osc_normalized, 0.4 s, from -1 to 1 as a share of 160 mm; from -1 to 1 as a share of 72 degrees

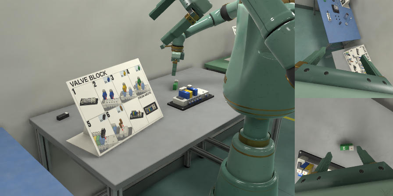R 375 -498 110, 9 0 -100, 0 -100 0, 78. L 361 423 511, 72 2 -69, 35 -87 35, 110. Base. Camera 284 1147 624, 14 -91 -38, -99 -15 0

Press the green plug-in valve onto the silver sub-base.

[-0.055, -0.031, -0.178, -0.002, 0.058, -0.075, -0.42, 0.000, 0.000, 0.000, 0.000, 0.000, 0.000, -1.00, 0.000, 0.000, 0.000]
